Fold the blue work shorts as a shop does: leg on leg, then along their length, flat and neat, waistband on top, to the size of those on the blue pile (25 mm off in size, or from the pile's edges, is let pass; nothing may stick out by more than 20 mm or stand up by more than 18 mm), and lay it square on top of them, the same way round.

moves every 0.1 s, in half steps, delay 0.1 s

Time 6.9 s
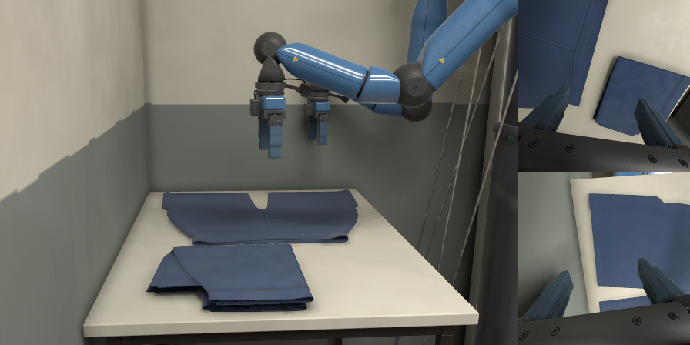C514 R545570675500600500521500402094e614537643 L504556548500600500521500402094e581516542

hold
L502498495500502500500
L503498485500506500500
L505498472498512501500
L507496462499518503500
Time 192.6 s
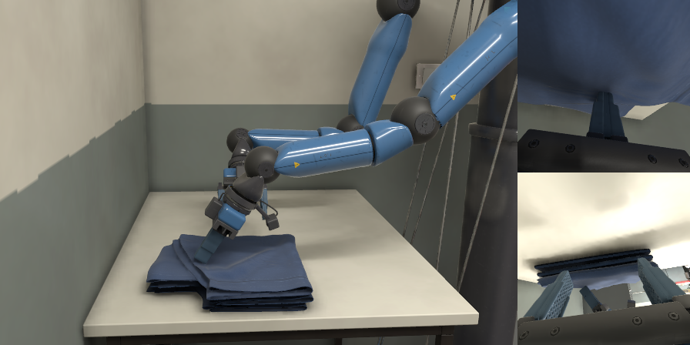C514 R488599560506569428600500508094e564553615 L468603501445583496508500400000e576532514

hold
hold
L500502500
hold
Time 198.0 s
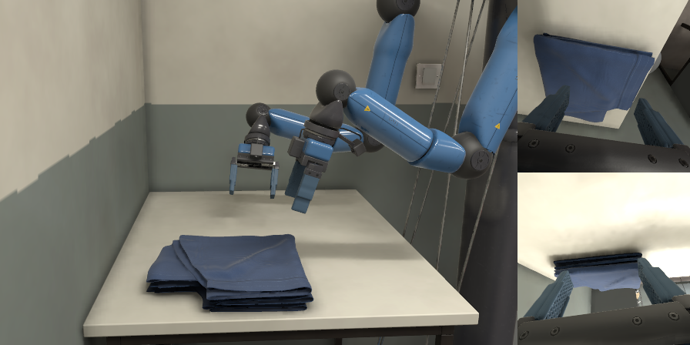C514 R494587575491579439599510500094e577556618 L518571499468595498508500400094e607551516

R511478526505504505500 L544494495499500504500
R512478526505502505500 L544494495
R512478524505502505500 L545494497500500502500
R512478524505504505500 L545494497500500502500
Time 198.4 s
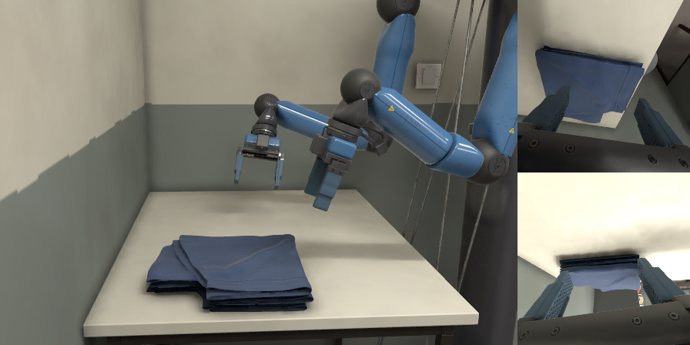C514 R497582580487581442599515498094e581557618 L528570499465594497508500400094e616554517

R512480524505504505500 L542494496500500502500
R511480520503504505500 L538494497499500502500
R508484517503502505500 L533496498499500502500
R508488515503502503500 L526498498500500502500
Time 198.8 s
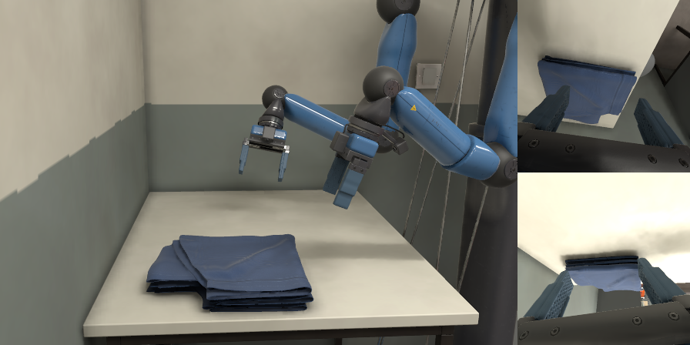C514 R499578584482582445598518495094e584557619 L536569498464593497508500400094e622555518

R507490511502502501500 L518498498
R504492507502500501500 L514498499
R501496504
hold
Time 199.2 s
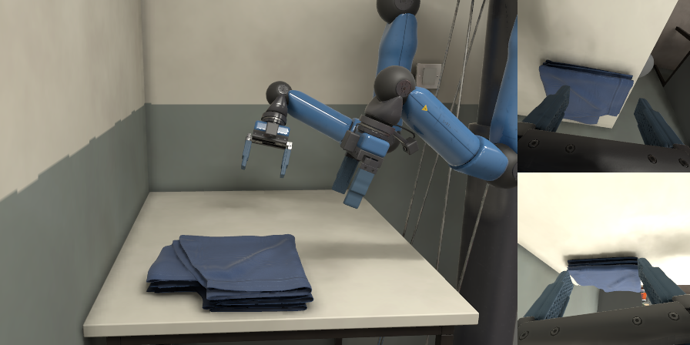C514 R500576587480582447598520495094e586557619 L540569498463593497508500400094e626556519

hold
hold
hold
hold
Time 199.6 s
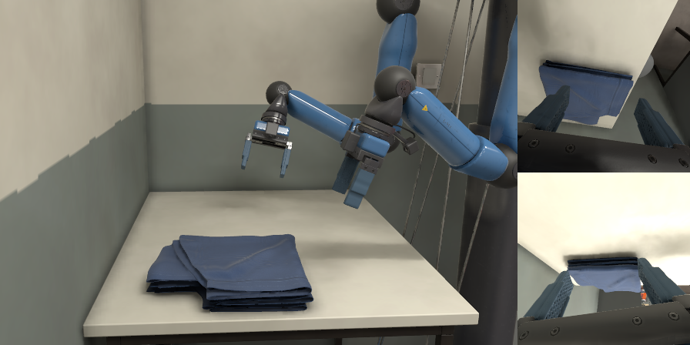C514 R500576587481582447598520495094e586557619 L540569498463593497508500400094e626556519

hold
hold
hold
hold
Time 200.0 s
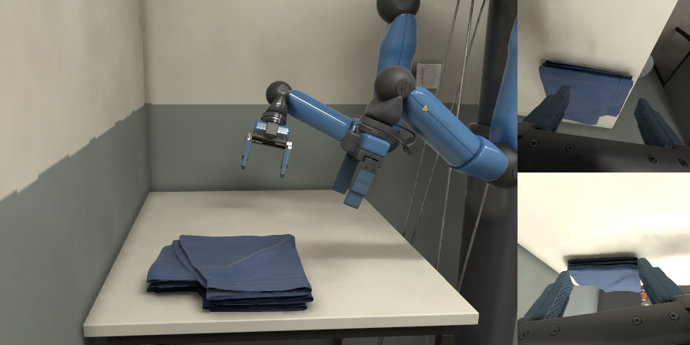C514 R500576587481582447598520495094e586557619 L540569498463593497508500400094e626556519

done
